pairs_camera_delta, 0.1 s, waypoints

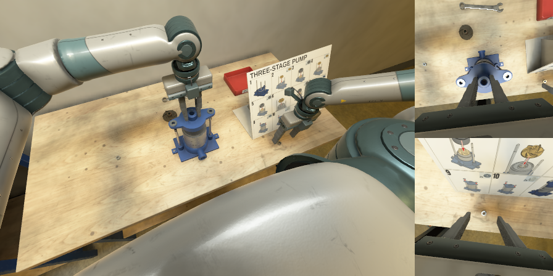R 328 -3 729, 0 50 87, 93 -31 18, 79. L -53 -81 590, 0 50 86, 92 -33 19, 35. Base. Head -28 60. Camera 689, 0 -50 -87

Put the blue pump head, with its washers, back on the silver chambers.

R: position x=+0 y=+18 z=+33 rotation rx=+0.1 ry=-0.1 rz=+0.2 grip=-53 | L: position x=+1 y=+8 z=+15 rotation rx=+0.1 ry=+0.2 rz=-0.3 grip=-10 | base forward=+1 left=+0 turn_left=+0.0 | head pan=+0.7 tilt=-0.5
